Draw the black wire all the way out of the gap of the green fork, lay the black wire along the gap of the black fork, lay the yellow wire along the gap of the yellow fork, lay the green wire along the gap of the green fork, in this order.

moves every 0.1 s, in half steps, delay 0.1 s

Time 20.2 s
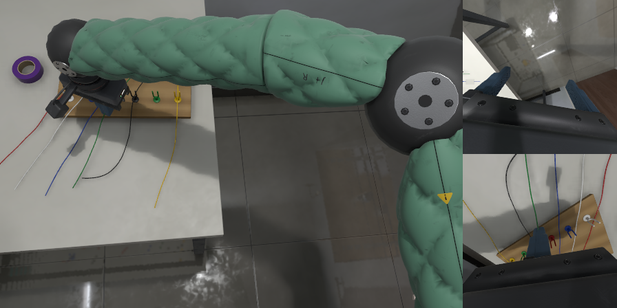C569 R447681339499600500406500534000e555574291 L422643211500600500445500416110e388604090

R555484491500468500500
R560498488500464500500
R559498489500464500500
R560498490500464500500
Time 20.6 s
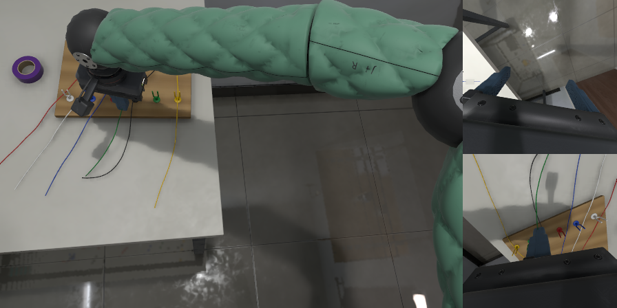C569 R457676339499600500401499515000e567572293 L422643211500600500445500416110e388604091

R562498495500464500500
R555498499500468500500
R547496500500472500500
R527496499501482498500
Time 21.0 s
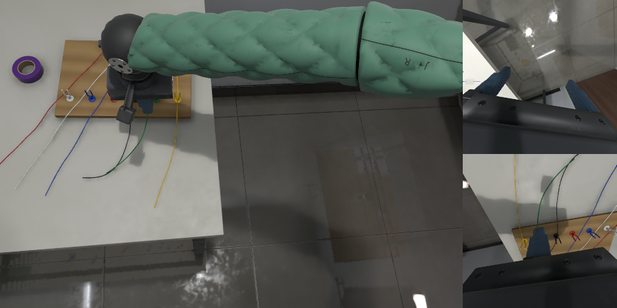C569 R469677338499600500401499489000e581574295 L422643211500600500445500416110e388604090

hold
hold
hold
R505508491
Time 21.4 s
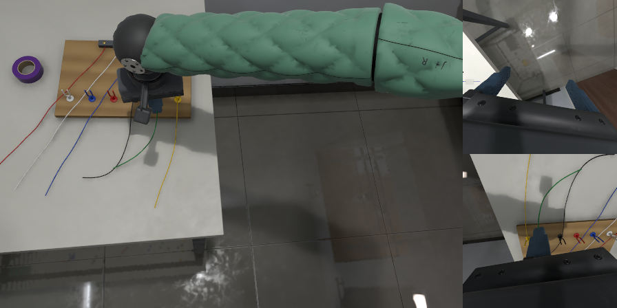C569 R472677338499600500402500481000e584574296 L422643211500600500445500416110e388604090

R509520486
R507530485498502499500
R503528487
R502530488
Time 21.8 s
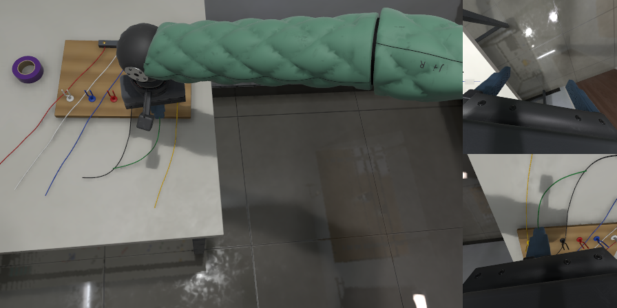C569 R473681337500600500402500482000e584575296 L422643211500600500445500416110e388604090

R502532488
R499536492500504500500
R494538495500508500500
R491536498500512500500
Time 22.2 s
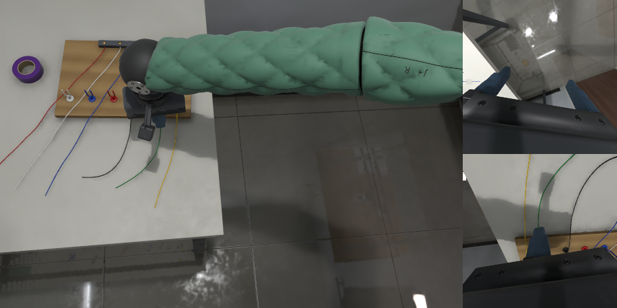C569 R473689335500600500401500483000e582578297 L422643211500600500445500416110e388604090

R491534498500514500500
R496518499502510501500
hold
hold
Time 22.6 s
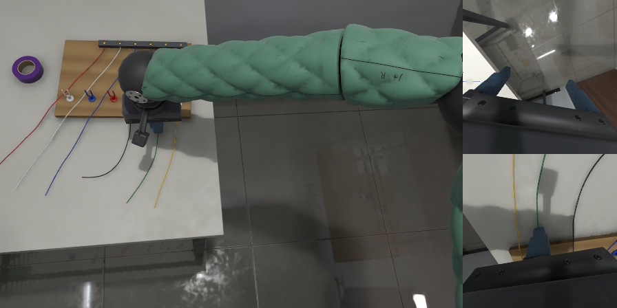C569 R471696335500600500400500491000e578580298 L422643211500600500445500416110e388604090

hold
hold
hold
R500496497
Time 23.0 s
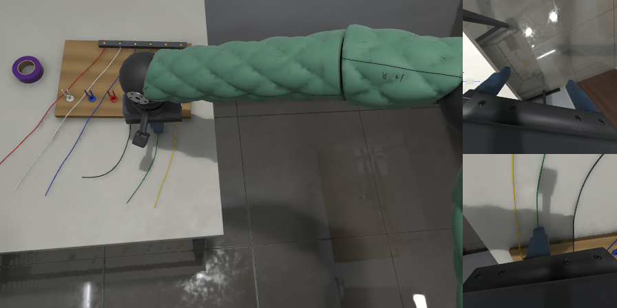C569 R471696335500600500400500491000e578580298 L422643211500600500445500416110e388604090

R500496497
R500496497
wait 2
R500496497500500500514
hold
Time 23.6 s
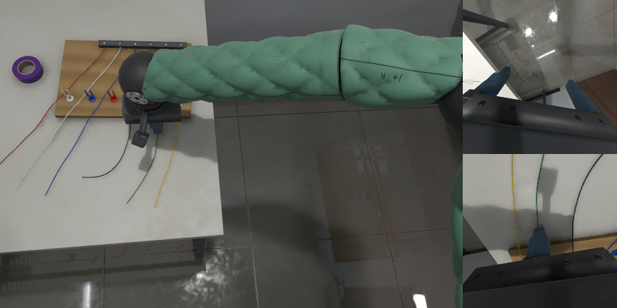C569 R471696335500600500400500491000e578580298 L422643211500600500445500416110e388604090

hold
R501494498
R501478498500500500523
R503452497
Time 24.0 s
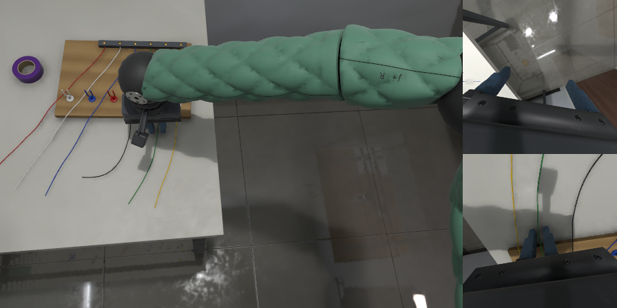C569 R471696335500600500400500491024e577580298 L422643211500600500445500416110e388604090

R502426494500500500540
R503410487500500500540
R501404477500500500540
R501404464501500498533
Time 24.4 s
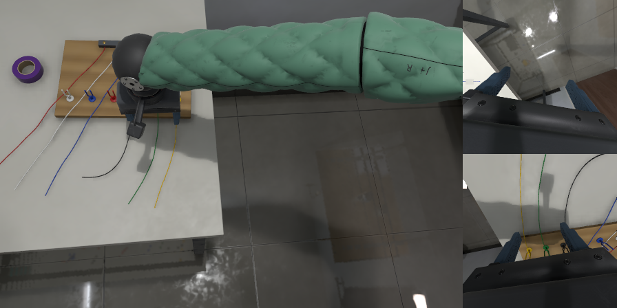C569 R471681334500600500400499491087e581575296 L422643211500600500445500416110e388604090

R502418460
R503434466
R502458476
R502480488
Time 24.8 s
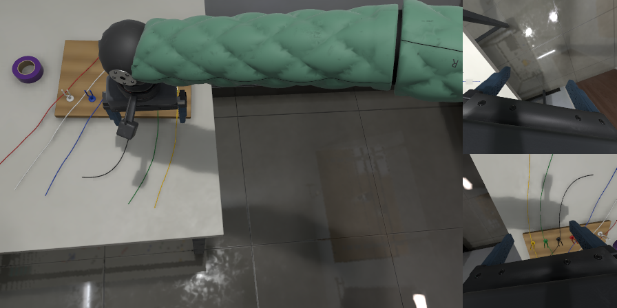C569 R471666327500600500400500491110e586567292 L422643211500600500445500416110e388604090

R501492496
hold
hold
hold
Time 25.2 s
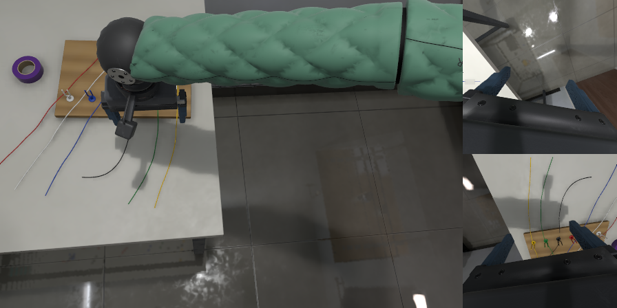C569 R471665327500600500400500491110e587566292 L422643211500600500445500416110e388604091

hold
hold
hold
hold
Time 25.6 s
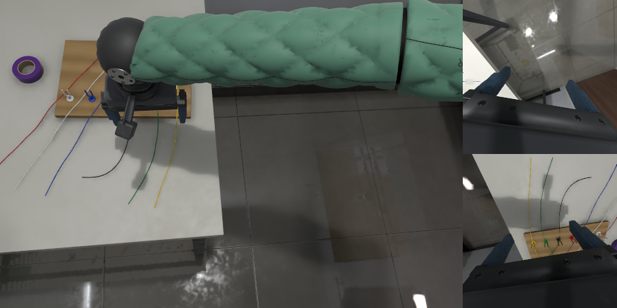C569 R471665326500600500400500491110e587566292 L422643211500600500445500416110e388604090

hold
hold
